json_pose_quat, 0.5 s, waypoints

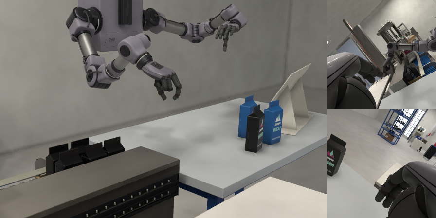R 694 -319 1019, 17 19 -97, 95 22 21, 32, tips 15 23 124, 23 71 125, 5 70 125, -11 40 66, -27 38 60. L 451 332 1154, 15 -55 -82, -21 80 -57, 96, tips 15 12 123, 26 -106 124, 5 -106 125, -16 -106 122, -40 -102 103. Base. Camera 1717 -1472 1354, -65 72 -24, 73 68 3
{"right": {"position": [0.694, -0.319, 1.019], "rotation": [0.012, 0.610, 0.782, 0.128], "gripper": 0.032, "thumb": [0.015, 0.023, 0.124], "index": [0.023, 0.071, 0.125], "middle": [0.005, 0.070, 0.125], "ring": [-0.011, 0.040, 0.066], "little": [-0.027, 0.038, 0.060]}, "left": {"position": [0.451, 0.332, 1.154], "rotation": [0.041, -0.122, 0.947, -0.295], "gripper": 0.096, "thumb": [0.015, 0.012, 0.123], "index": [0.026, -0.106, 0.124], "middle": [0.005, -0.106, 0.125], "ring": [-0.016, -0.106, 0.122], "little": [-0.040, -0.102, 0.103]}, "base": [0.000, 0.000, 0.000]}

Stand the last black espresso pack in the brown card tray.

{"right": {"position": [0.737, -0.130, 1.030], "rotation": [0.001, 0.549, 0.826, 0.128]}, "left": {"thumb": [0.016, 0.012, 0.123], "index": [0.026, -0.105, 0.125], "ring": [-0.016, -0.107, 0.122]}}
